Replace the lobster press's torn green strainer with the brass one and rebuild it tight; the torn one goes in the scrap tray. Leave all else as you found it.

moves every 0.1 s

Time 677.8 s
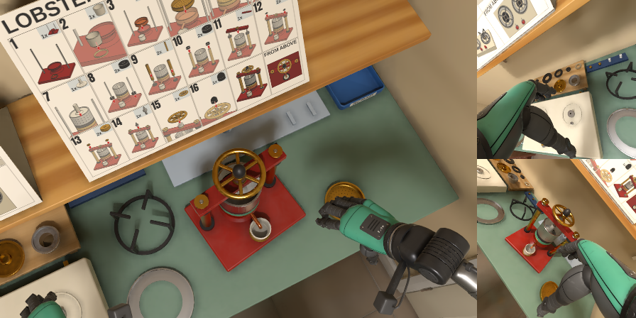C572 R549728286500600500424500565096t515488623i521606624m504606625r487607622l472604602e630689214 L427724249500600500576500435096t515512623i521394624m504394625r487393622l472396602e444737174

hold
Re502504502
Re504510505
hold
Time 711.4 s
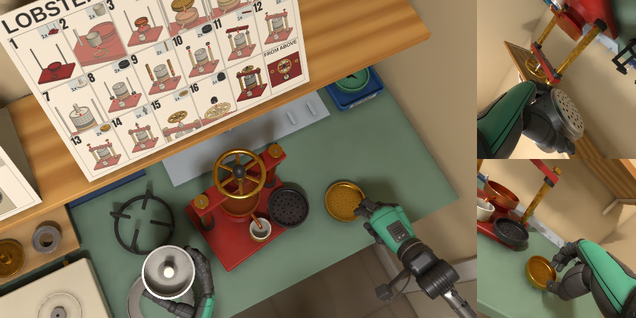C572 R573782307482592535456461581022t515529624i524565626m506565626r490541566l478539560e647767209 L465747272427477564434500425096t515508624i521396625m504398626r487398622l472395601e429721170

R500500500
hold
R500503500
R499512502
R499521505499499501500
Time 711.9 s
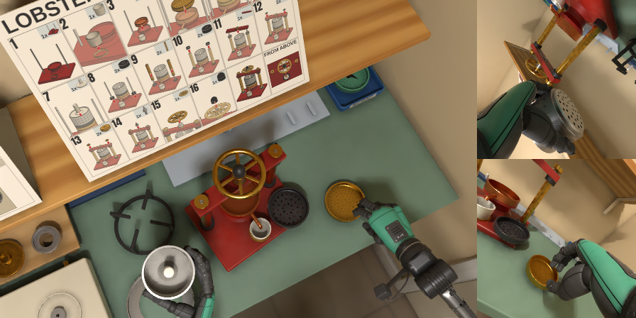C572 R573784307482592535456461581022t515529624i524565626m506565626r490541566l478539560e646768209 L465747272427477564434500425096t515508624i521396625m504398626r487398622l472395601e429721170

R499526507
R499527506
R500524504
R500518502t500504500i500495500m500495500
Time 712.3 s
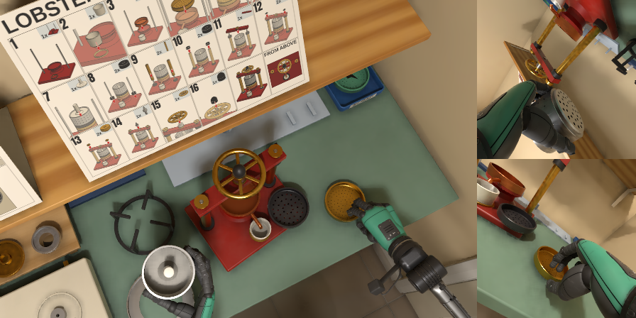C572 R572796310481592533455462581022t515529624i524565626m506565626r490541566l478539560e645770208 L465747272427477564434500425096t515508624i521396625m504398626r487398622l472395601e429721170

R500509500t500506500i500494500m500494500
R501504499
Rt500503500i500494499m500494499
Rt500502501i500494500m500494500
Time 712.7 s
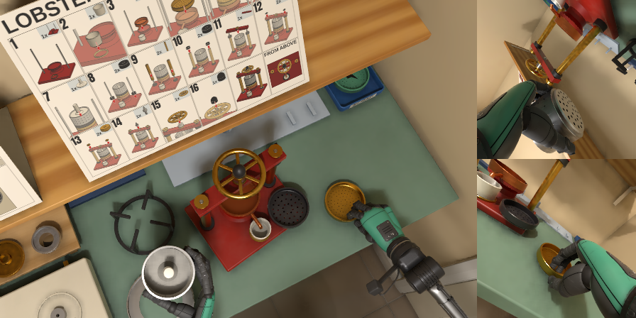C572 R572798310481592534455461581008t515536624i524559625m506559626r490541566l478539560e644770208 L465747272427476564434500425096t515508624i521396625m504398626r487398622l472395601e429721170

Rt500502501 Lt497459502r501508501
R500501500t500502501i500501500m500495500
Rt500501499i499498499m500498499
Rt501508497i499494498m500495497r500500498l501500499
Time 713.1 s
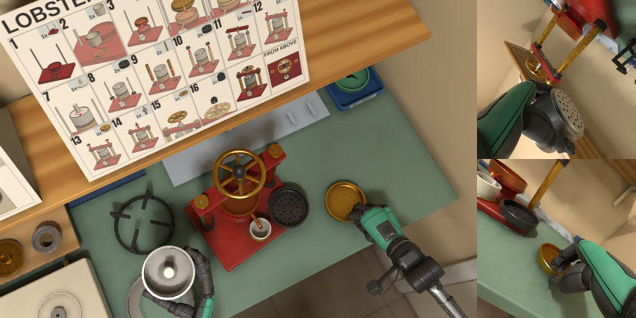C572 R572798310481592534455461581002t515539625i524557626m506555626r490541566l478539560e644770208 L465747272427476564434500425096t515508624i521396625m504398626r488398622l472395601e429721170

Rt502515493i498490496m500492495r500500497l501500497
Rt502518493i498489496m499491495
Rm499491495r500500497
R500498500r500500497l501501497
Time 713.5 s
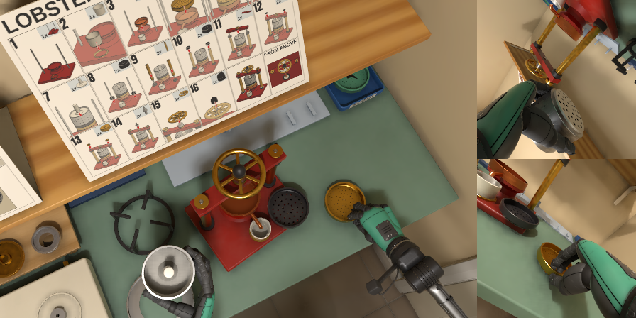C572 R572798310481592534455462581000t515540623i524554625m506554625r490540563l479539557e644770208 L465747272427477564434500425096t515508624i521396625m504398626r488398622l472395601e429721170

R500494500
R500489499r500500497
R501487499r500500497l500500498
R500488499
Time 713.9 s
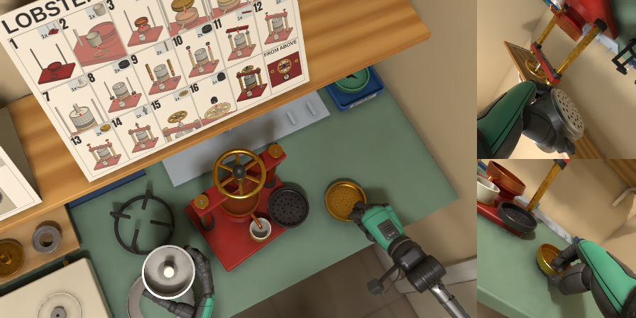C572 R572795310481592533456462581000t515540623i524554625m506554625r490540560l479540554e645770208 L465747272427477564434500425096t515508624i521396625m504398626r488398622l472395601e429721170

Rr500501497l500500498
R500497500
R501499500501500501500
Rr500501499l500501499
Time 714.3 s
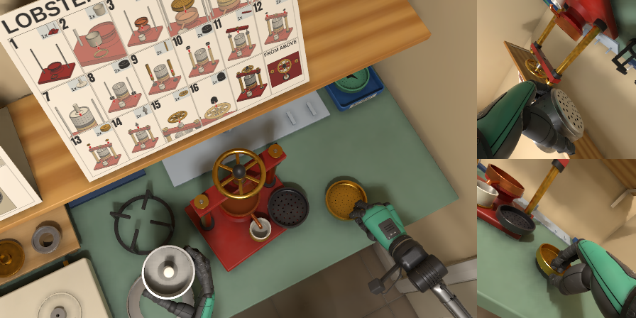C572 R572794310481592534456461581000t515540623i524554625m506554625r490541557l479540552e645770209 L465747272427477564434500425096t515508624i521396625m504398626r488398622l472395601e429721170

R500499499
R500495499
R500486499501500500500r499501499l500501499
R500474499502500501500
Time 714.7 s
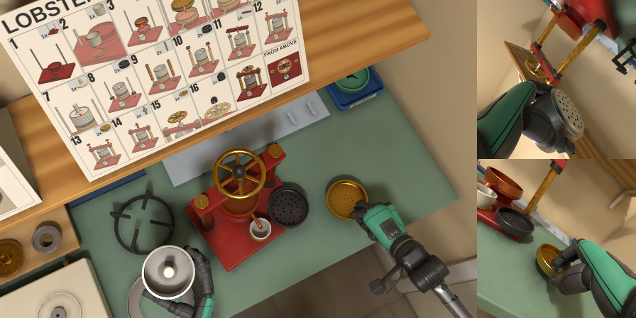C572 R572791310481592534456461581000t515540623i524554625m506554625r490542557l478541551e645769209 L465747272427477564434500425096t515508624i521396625m504398626r488398622l472395601e429721170

R498461498503499502500
R492458496 Lt496460502m501518500r500509502
R476470495502497501500
R461483495502496501500
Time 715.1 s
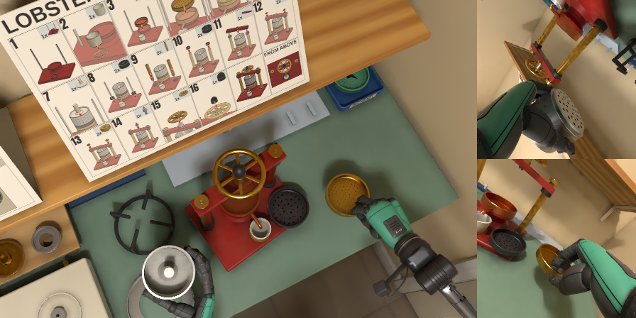C572 R567776309478590537455457578000t515540623i524554625m506554625r490542556l478542551e646768215 L465747272427476564434500425096t515508624i521396625m504398626r488398623l472395601e429721170

R453491495501496500500
R451492494500496500500
R452493491500497501500
R454493488501498501500
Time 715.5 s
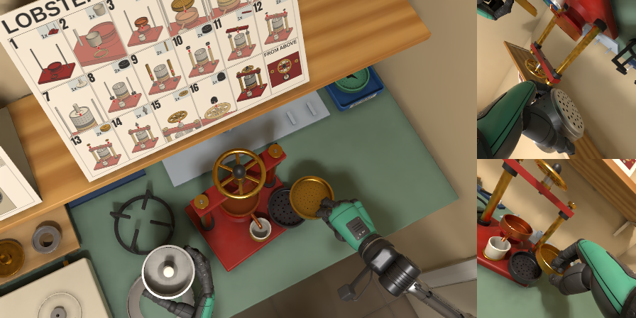C572 R546773306477590536451457576000t515540623i524554625m506554625r490542556l478542551e637772231 L465747272427477564434500425096t515508624i521396625m504398626r488398623l472395601e429721170

R457494486501498501500
R460495485500498501500
R461495486500498501500
R462496491
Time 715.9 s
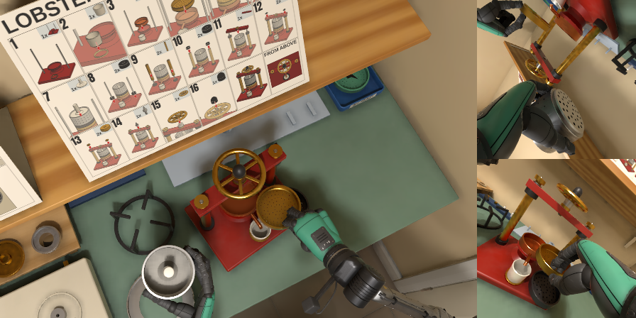C572 R527771300475590535449457574000t515540623i524554625m506554625r490542556l478542551e623778240 L465747272427477564434500425096t515508624i521396625m504398626r488398623l472395601e429721170

R464498501
R467500511500499500500
R472501519
R477502521
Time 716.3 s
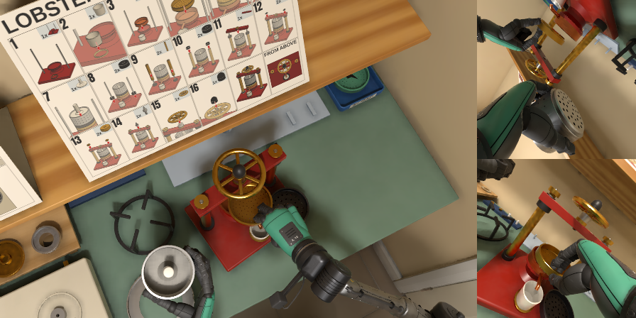C572 R512771304476590535448457574000t515540623i524554625m506554625r490542556l478542551e608780246 L465747272427477564434500425096t515508624i521396625m504398626r488398623l472395601e429721170

R484504518
R490505513
R496503507
hold
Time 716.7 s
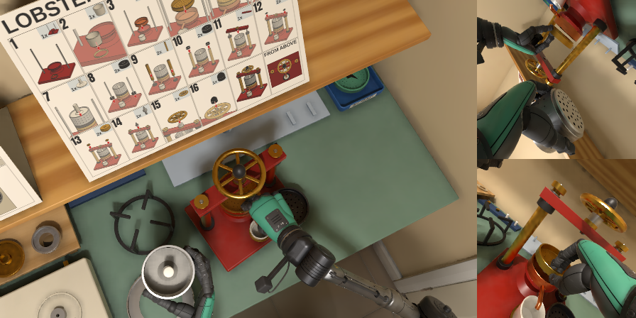C572 R506773310475590535447457574000t515540623i524554625m506554625r490542556l478542551e603780249 L465747272427477564434500425096t515508624i521396625m504398626r488398623l472395601e429721170

hold
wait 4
R501498500
hold
hold
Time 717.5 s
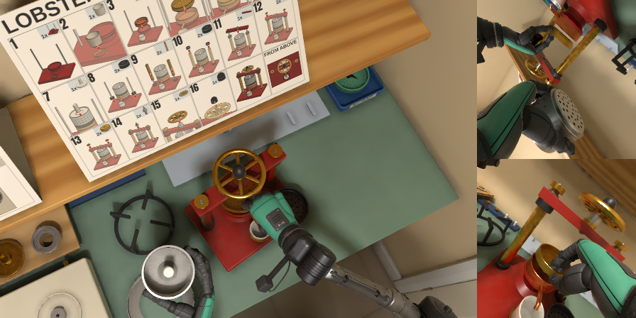C572 R507773310475590535448457574000t515540623i524554625m506554625r490542556l478542551e603780249 L465747272427477564434500425096t515508624i521396625m504398626r488398623l472395601e429721170

R501502497501500502500
R501505496502500502500
R501505497
R500504498
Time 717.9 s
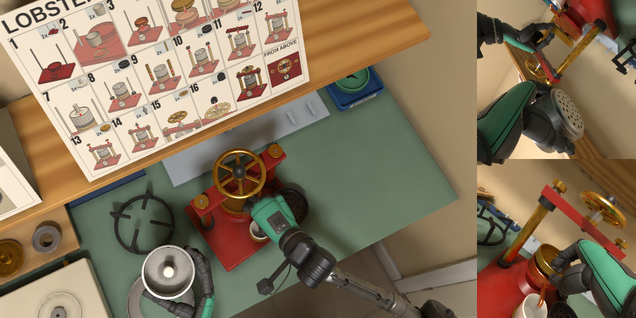C572 R507775309474589536448455573000t515540623i524554625m506554625r490542556l478542551e604781247 L465747272427477564434500425096t515508624i521396625m504398626r488398623l472395601e429721170

R500504499 Lt498460502i499519504m499518500r500508501
R500504500t501513495i499493497m500493496
R501503500t500504499i500498499m500497499
R501501499t500499500i500501500m500501500
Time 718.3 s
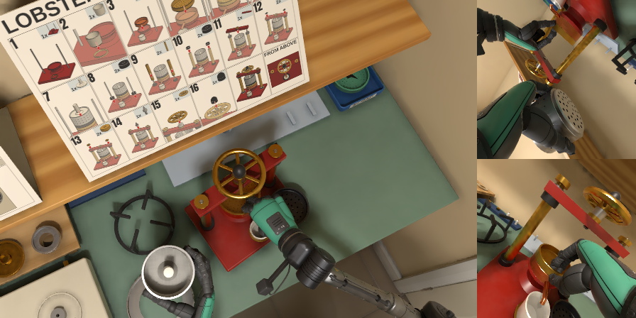C572 R507777310474589536448455573000t515540623i524554625m507555625r490542556l478542551e605781246 L465747272427477564434500425096t515508624i520396625m503398626r488398623l472395601e429721170

R500500499t500498500i499501500m499501500
Rt500498500i499501500m499502500
Rt500498500i500502500m500502500
Rt500494500i500507500m500506500r500499501l500499501
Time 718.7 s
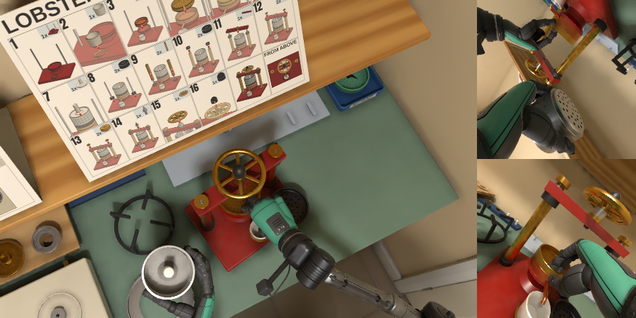C572 R507777309474589537448455573005t515537624i523557626m506557626r490542556l478542551e605781246 L465747272427477564434500425096t515508624i520396625m503398626r488398623l472395601e429721170

Rt500489500i500509499m500508499r500497503
Rt500491501i500507500r500498506l500499504
Rt500495501m500504500l501497505
Rl501499506
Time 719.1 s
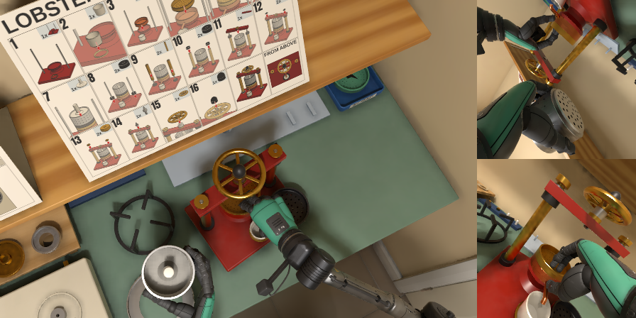C572 R507777309474589537448455573023t515528625i524565625m506565625r490540562l478539555e605781246 L465747272427477564434500425096t515508624i520396625m503398626r488398623l472395601e429721170

R501498500r500500502
R501491499r500500502l500501503 Lt496460502i500520504
R504483499r500500502l500500502
R518482496499500500500r500500502e513493505
